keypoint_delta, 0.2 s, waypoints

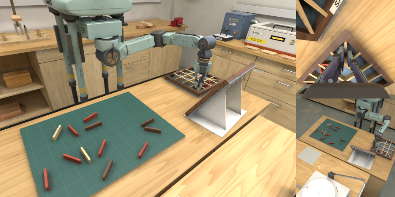R 317 499 926, 0 100 0, -100 0 9, 7. Base. Camera 548, 2 55 84, 100 -4 0

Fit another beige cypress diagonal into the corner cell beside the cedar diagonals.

R500505500493499500507499498 B500500500
